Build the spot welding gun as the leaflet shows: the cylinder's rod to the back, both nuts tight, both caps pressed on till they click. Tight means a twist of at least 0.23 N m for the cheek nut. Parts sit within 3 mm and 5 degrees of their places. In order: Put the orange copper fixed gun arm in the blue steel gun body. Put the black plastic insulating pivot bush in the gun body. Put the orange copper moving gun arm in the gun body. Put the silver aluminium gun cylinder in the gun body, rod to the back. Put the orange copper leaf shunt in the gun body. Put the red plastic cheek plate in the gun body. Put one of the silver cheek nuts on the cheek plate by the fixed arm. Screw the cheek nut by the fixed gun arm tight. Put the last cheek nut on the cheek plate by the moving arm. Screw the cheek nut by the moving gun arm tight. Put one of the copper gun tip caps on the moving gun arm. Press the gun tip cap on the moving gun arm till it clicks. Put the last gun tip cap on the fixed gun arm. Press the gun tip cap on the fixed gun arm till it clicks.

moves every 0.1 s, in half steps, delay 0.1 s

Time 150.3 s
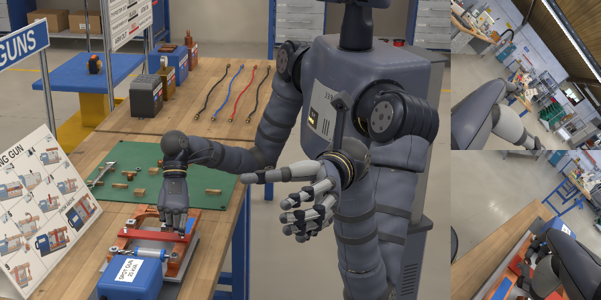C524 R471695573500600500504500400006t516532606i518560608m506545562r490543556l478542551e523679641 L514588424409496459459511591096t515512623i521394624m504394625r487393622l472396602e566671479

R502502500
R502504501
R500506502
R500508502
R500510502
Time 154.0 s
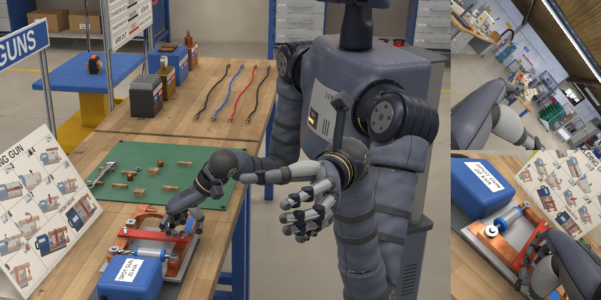C524 R471699574500600500400500496015t518526607i518567608m506545565r490542558l478541552e537683637 L514588424409497459459511591096t515512623i521394624m504394625r487393622l472396602e566671479

Rm500499507r500500504l500499503
R500500500500492500500m500500505r500500504l501498504
R500500500500454500500r500500502l501499503
R498500500500412500500r500500502e448468599
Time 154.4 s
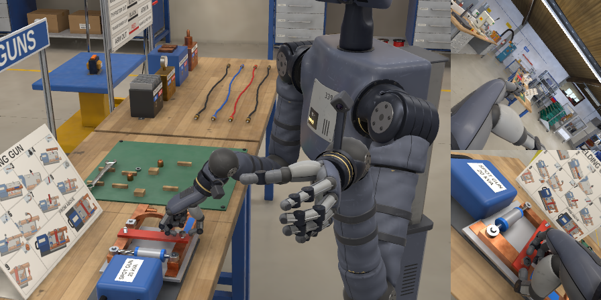C524 R471699573500600500401500489015t518526607i517568608m506543573r490541563l478539557e537682638 L514588424409496459459511591096t515512623i521394624m504394625r487393622l472396602e566671479

R498500500500392500500r500500502l500500502
R496500501500388498500r500499502
R498500499498388499500
R500498498498388499500
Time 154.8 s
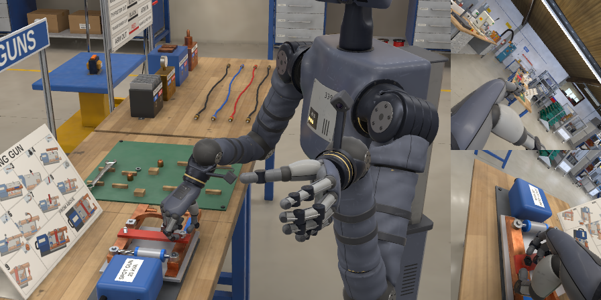C524 R471699573500600501446501416016t518526607i517568608m506544574r490541566l478539559e518669663 L514588425409496459459511591096t515512623i521394624m504394625r487393622l472396602e566671479

R500498498498388499500e415438524
R498498499498388499500
R500498498498388499500
R500498498500388498500e431480445
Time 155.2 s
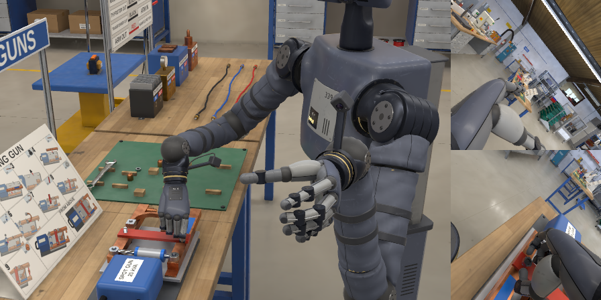C524 R471699573499600501516501401016t518526607i517568608m506544574r490540566l478539559e505660665 L514588424409496459459511591096t515512623i521394624m504394625r487393622l472396602e566671479

R501498496500388498500
R503498495500388498500
R502498500500388498500
R502498500500386498500e442466419
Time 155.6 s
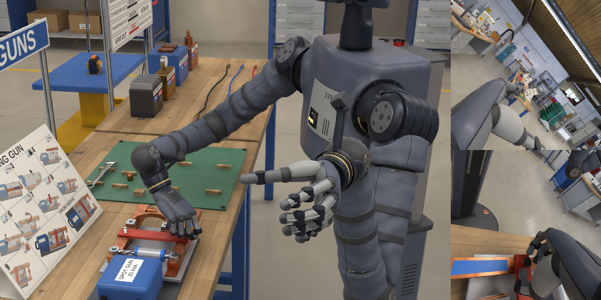C524 R472699573500600500589500454016t518526607i517568608m506544574r490540566l478539559e488655648 L514588424409497459459511591096t515512623i521394624m504394625r487393622l472396602e566671479

R503498497500386500500e431440426
R501498498502386500500e428418431
R500498502502388500500e436408431
R500498502502390500500t500504500i500496500e448408430
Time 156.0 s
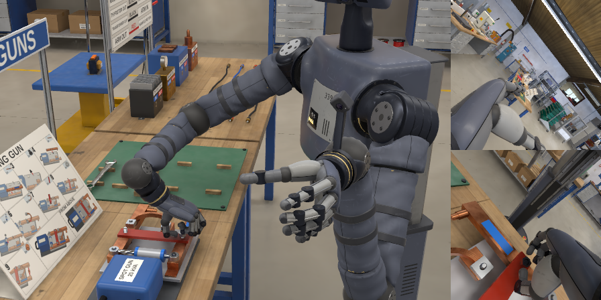C524 R472699572500600500597500526016t518526607i517568608m506544574r490540566l478539559e477644636 L514588424409497459459511591096t515512623i521394624m504394625r487393622l472396602e566671479

R500498502500390500500t500505500i500495500e456404430
R501498504500396500500i500495500
R501498504502436500500t500503500i501495500
R500500502502478500500i501495500
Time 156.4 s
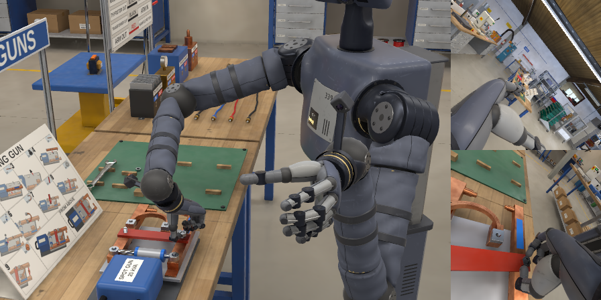C524 R472699573500600500549500587008t518530607i518563608m506544574r490540566l478539559e468626622 L514588424409496459459510591096t515512623i521394624m504394625r487393622l472396602e566671479

Rt500502500i501495500
Rt500498500i500499500
Rt500501498i500497498r500500499
Rt501505497i501495497m500500497r500500497l501500498
Rt501507497i501493496
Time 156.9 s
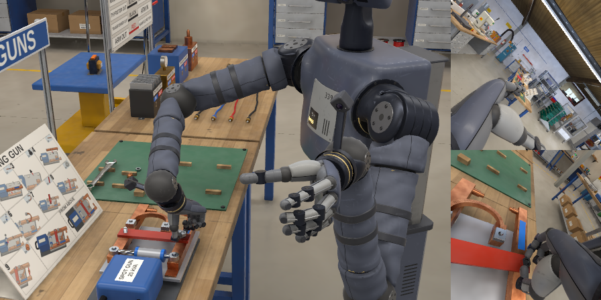C524 R472699573500600500548500588007t517530607i518560608m506544574r490540566l478539559e468626622 L514588424409496459459511591096t515512623i521394624m504394625r487393622l472396602e566671479

R500500500500508500500m500500497r500500497l501501497
R500500500500546500500t500507497i501491496m500500497r500500497l501500497e501506514
R500500498500588500500m500500497
R500500498500606500500m500500497r500500497l500500498
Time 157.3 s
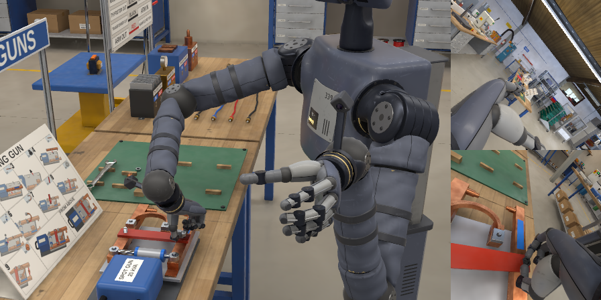C524 R472699573500600500567500574005t518532606i518560608m507544570r490540562l479539556e468628626 L514588424409497459459511591096t515512623i521394624m504394625r487393622l472396602e566671479

R500502500498610500500m500500497r500500497l500500498e508514568
R498502500498612500500
R498502500500612500500m500500497r500501497l500501498
R498502500500610500500e522506593
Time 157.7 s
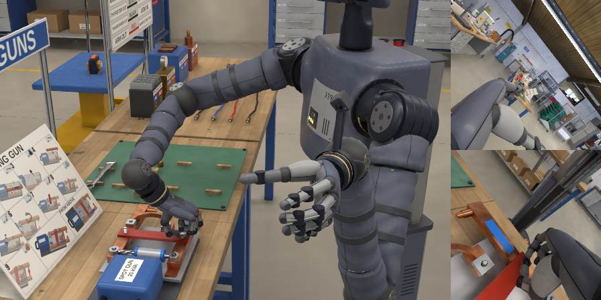C524 R472699572500600500600500500005t518532606i518560608m507544566r491540559l479539554e471631642 L514588424409496459459511591096t515512623i521394624m504394625r487393622l472396602e566671479

R498502500498610500500
R499502502498610500500m500501498r499501499l500501499
R499502502498610500500e536490590
R500502502500600500500
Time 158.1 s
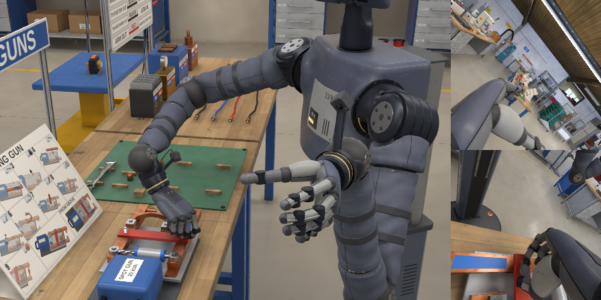C524 R471699572500600500575500434005t518532606i518560608m507544564r490541557l479540552e476631657 L514588424409496459459511591096t515512623i521394624m504394625r487393622l472396602e566671479

R500502502500588502500r500501499l500501499
R500502502500582502500
R502502501498578500500e540526540
R502502501498578500500e553558532
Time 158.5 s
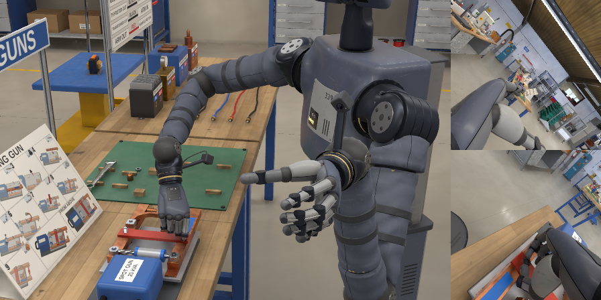C524 R471699573500600500508500400005t518532606i518560608m507545563r490542556l478542551e485631672 L514588424409496459459511591096t515512623i521394624m504394625r487393622l472396602e566671479

R504502501500584500500e564582518
R502502501502592501500e568596500
R502502501502602501500
R502502501500608502500
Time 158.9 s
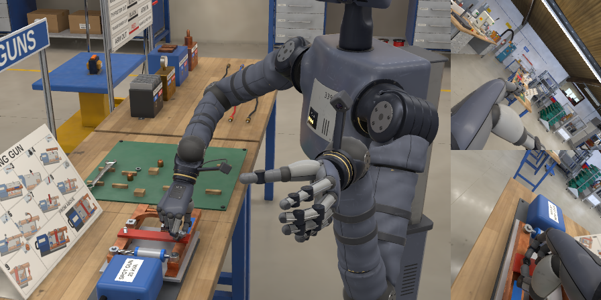C524 R471699573501600500454500411005t517532606i518560608m507545563r490542556l478542551e495644674 L514588425409496459459511591096t515512623i521394624m504394625r487393622l472396602e566671479

R502502501500610502500
R502502501502612501500
R502502501502596501500
R502500500502554501500
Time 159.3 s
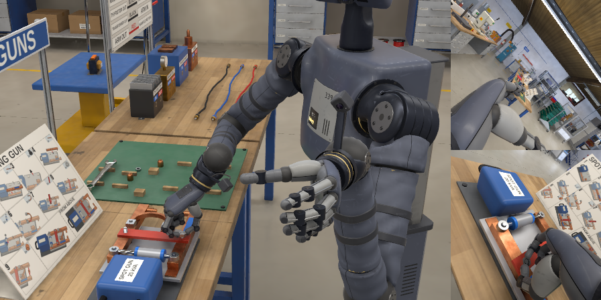C524 R471699574500600499404500473005t517532606i518560608m507545563r490542556l478542551e504663661 L514588424409496459459511591096t515512623i521394624m504394625r487393622l472396602e566671479

R502500500
hold
hold
Rt500504498i501494497
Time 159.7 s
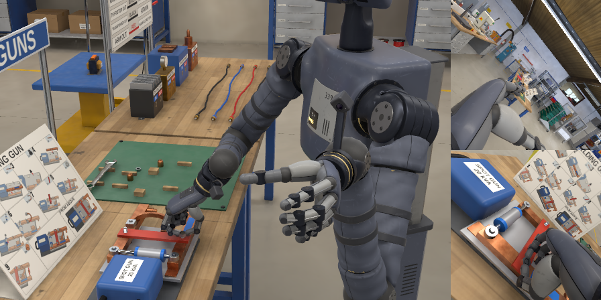C524 R471699574499600500400499496005t517532606i518560608m507545563r490542556l478542551e506668653 L514588425409496459459511591096t515512623i521394624m504394625r487393622l472396602e566671479

Rt500501500i500499500
Rt500499500i500501500
Rt500497500i500503500
Rt500495501i500504499
Rt499493500i499507500m500500502r500499502l500499501
